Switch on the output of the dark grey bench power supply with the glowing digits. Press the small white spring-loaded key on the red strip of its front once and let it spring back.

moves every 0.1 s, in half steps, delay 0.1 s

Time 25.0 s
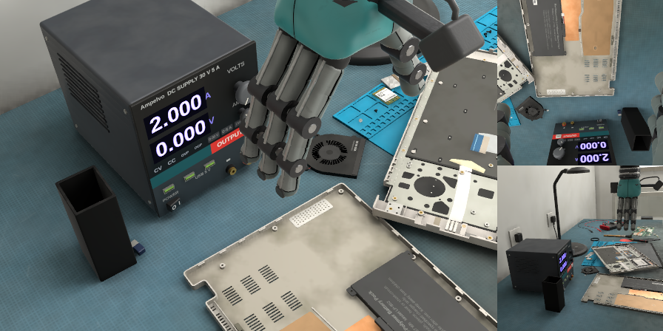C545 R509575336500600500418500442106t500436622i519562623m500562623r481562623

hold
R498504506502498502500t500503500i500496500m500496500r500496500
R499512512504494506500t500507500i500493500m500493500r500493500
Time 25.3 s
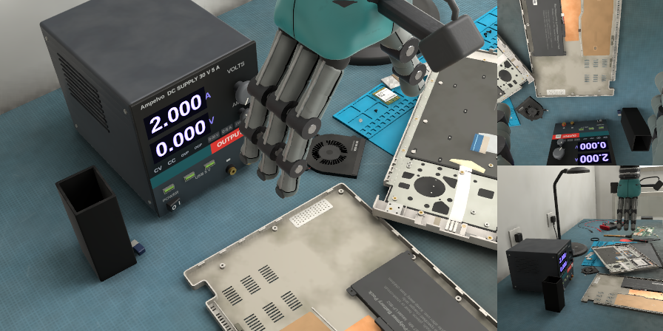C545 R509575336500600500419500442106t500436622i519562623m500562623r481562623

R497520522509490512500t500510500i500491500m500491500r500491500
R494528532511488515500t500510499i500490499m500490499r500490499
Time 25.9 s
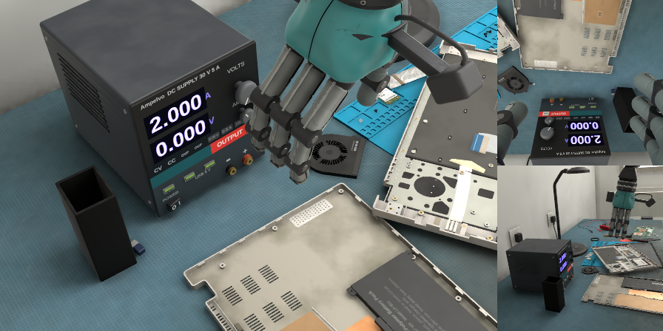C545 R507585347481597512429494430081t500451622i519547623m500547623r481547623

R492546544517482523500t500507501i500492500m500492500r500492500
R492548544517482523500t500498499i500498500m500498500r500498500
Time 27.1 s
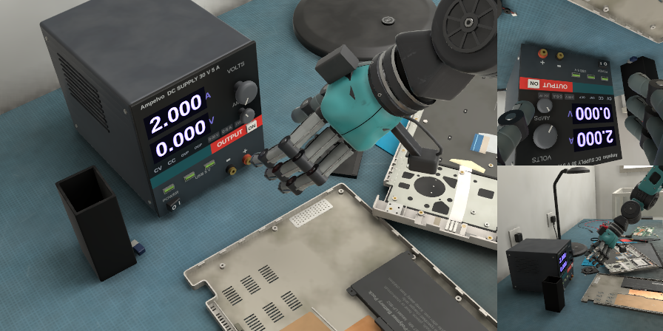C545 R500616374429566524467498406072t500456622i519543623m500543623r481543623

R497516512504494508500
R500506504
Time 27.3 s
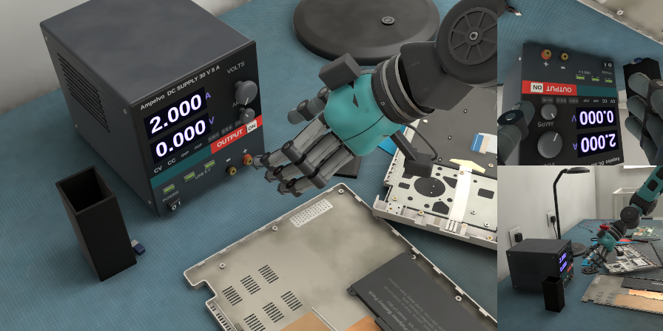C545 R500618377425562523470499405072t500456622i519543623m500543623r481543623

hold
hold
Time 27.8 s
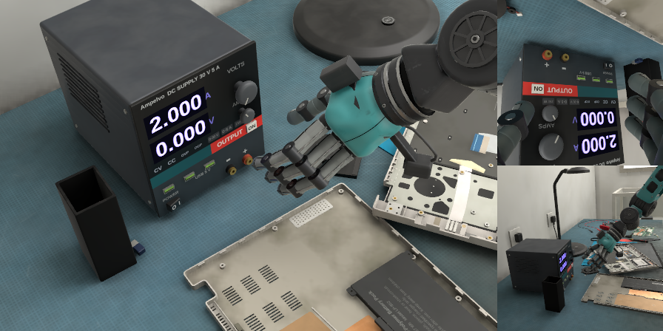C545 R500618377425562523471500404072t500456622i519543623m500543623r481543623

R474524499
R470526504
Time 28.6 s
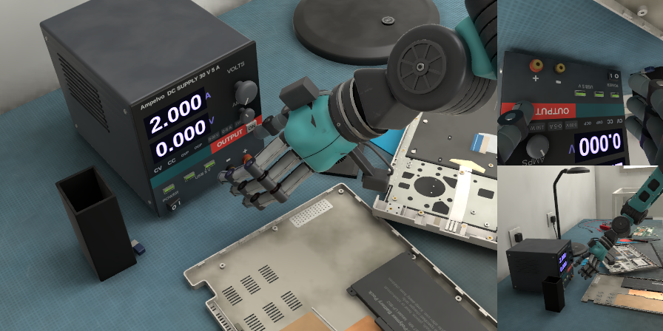C545 R490625380425562523471500404072t500456622i519543623m500543623r481543623

hold
Rt500498499
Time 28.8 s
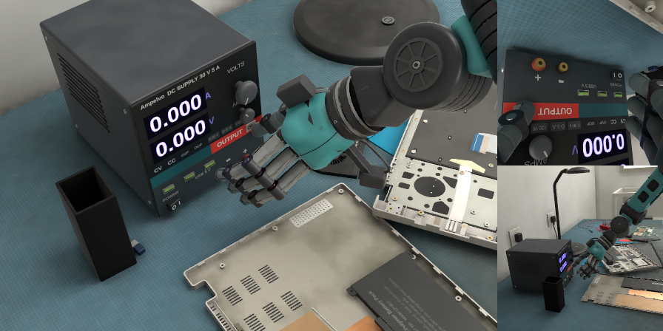C545 R490625381425562523471500404071t500457622i519543623m500543623r481543623

hold
Rt500497499
Rt500496500
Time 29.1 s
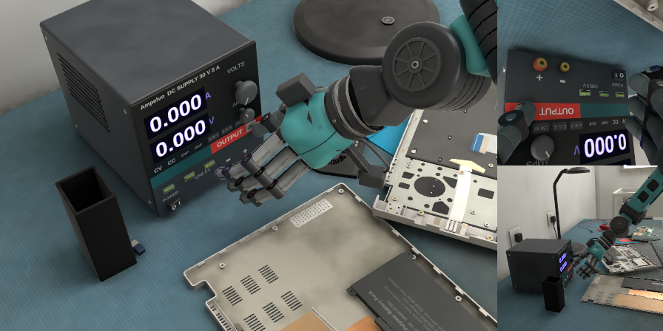C545 R490625381425562524470500405071t500458621i519543623m500543623r481543623

R506498492
R515494481t500496500
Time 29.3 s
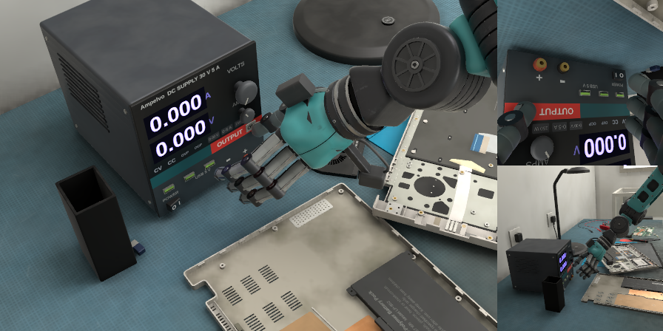C545 R490625380425562524470500405071t500457621i519543623m500543623r481543623

R531488470
R542478464t500500501
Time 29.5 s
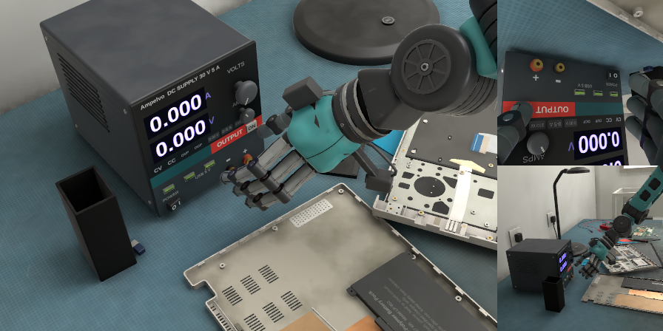C545 R492624378425561523471500404074t500455622i519543623m500543623r481543623

R550466465t500501500
R550456467
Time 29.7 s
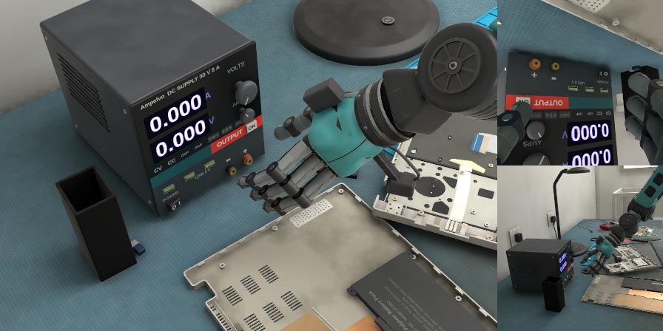C545 R497621374425561524470500404074t500454622i519543623m500543623r481543623

R545458476
R537464484
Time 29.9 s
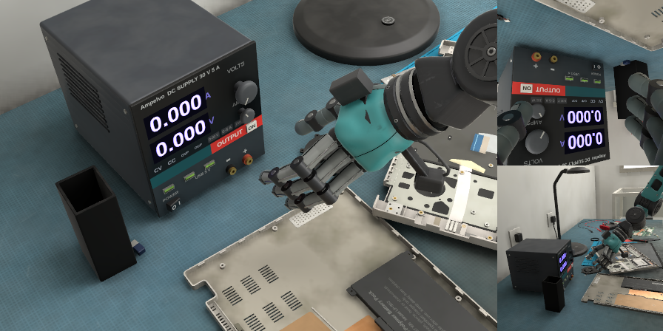C545 R503616371425561524470501404073t500455622i519543623m500543623r481543623

R520478491
hold
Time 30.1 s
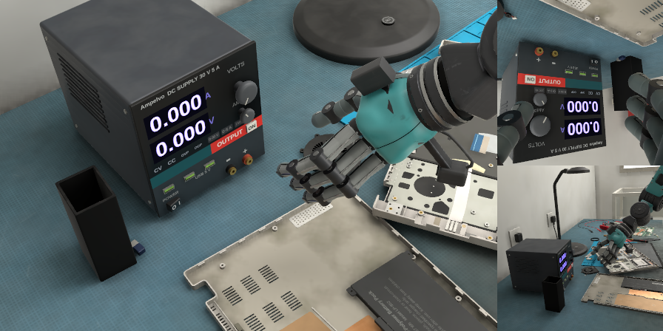C545 R506613369425561524470501404073t500455622i519543623m500543623r481543623

R500500500
hold
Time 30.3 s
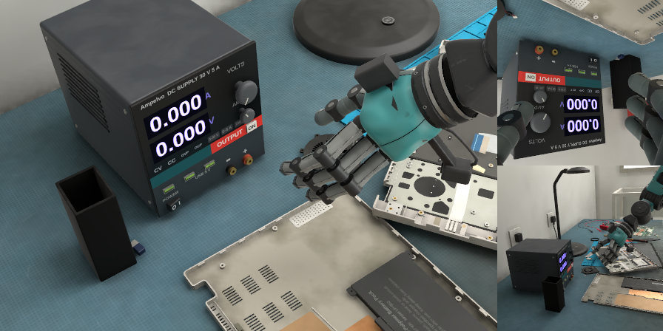C545 R507613369425561523471500404073t500455622i519543623m500543623r481543623

hold
hold
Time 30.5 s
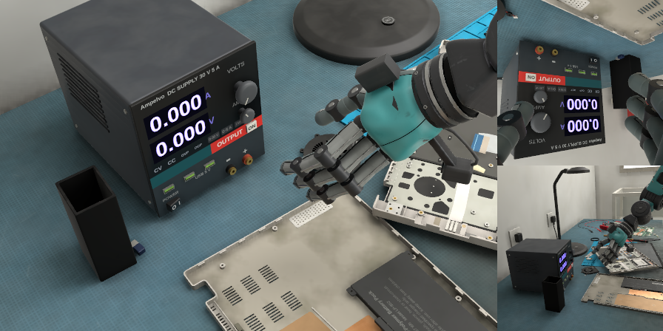C545 R507613369425561523471500404073t500455622i519543623m500543623r481543623

hold
hold
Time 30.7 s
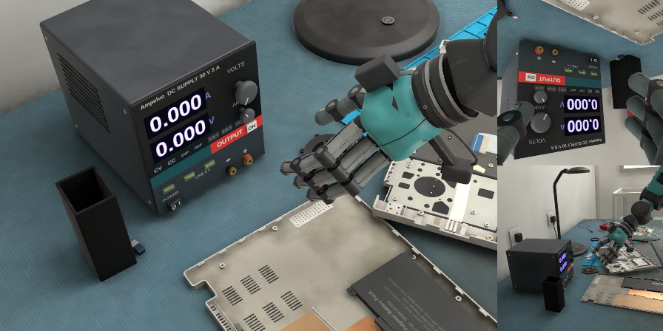C545 R507613369425561523471500404073t500455622i519543623m500543623r481543623

hold
hold
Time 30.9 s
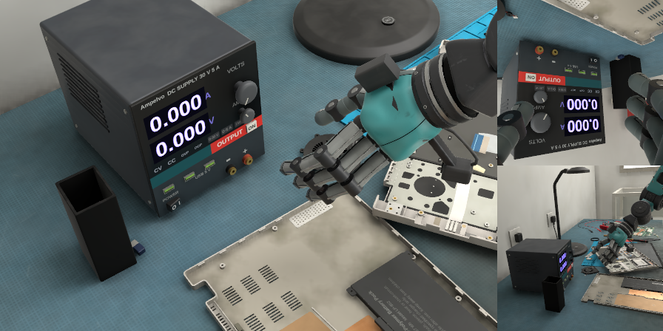C545 R507613369425561523471500404073t500455622i519543623m500543623r481543623

done
